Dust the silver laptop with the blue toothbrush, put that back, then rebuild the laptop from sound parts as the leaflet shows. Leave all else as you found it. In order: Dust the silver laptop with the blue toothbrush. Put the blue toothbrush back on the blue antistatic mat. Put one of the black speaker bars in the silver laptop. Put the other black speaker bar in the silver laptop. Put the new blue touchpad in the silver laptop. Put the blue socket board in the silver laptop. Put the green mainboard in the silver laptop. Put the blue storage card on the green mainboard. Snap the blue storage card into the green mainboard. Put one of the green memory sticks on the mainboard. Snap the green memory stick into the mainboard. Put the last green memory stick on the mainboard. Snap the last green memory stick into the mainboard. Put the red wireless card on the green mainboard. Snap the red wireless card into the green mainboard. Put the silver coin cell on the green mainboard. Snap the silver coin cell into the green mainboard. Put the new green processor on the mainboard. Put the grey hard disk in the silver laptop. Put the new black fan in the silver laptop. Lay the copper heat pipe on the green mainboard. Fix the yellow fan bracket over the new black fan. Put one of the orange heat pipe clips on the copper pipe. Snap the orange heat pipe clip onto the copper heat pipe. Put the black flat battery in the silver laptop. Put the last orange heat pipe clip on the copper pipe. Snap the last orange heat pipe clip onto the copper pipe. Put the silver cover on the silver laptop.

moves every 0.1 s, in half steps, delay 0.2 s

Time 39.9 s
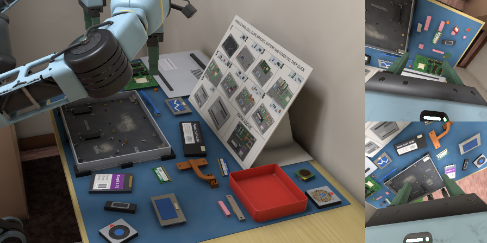C530 R484626527500600500492500400080e464591456 L427638617500600500457500590084e364606656

R495568573502550500490 L422564582500488502491
R495564573500550498500 L424562580500488502500
R495566573500552500489 L429560577500488500494
R495564573502552500500 L437552568502490500500
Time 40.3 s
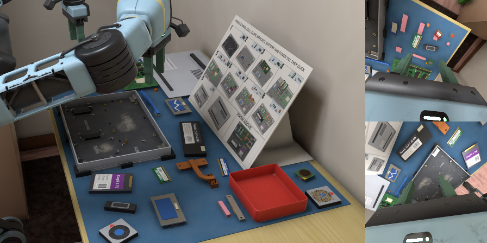C530 R483641543500600500455500410060e465595469 L411652634500600500449500586067e340615660

R497566573500550500490 L447542556502492500500
R497566573500550500500 L464528537500494500500
R495566573500550500491 L479518524500496500500
R496562569500548498500 L490508510
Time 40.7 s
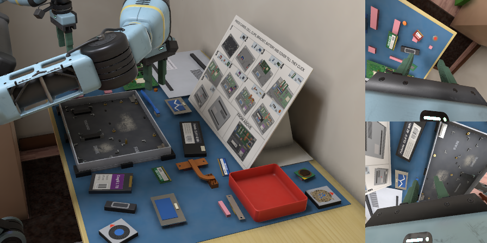C530 R483655558499600500425499434039e463602485 L400661646500600500444500583061e324620658

R495558562500544498496
R496552550502534500500
R499546535502522500500
R501538516500512498500
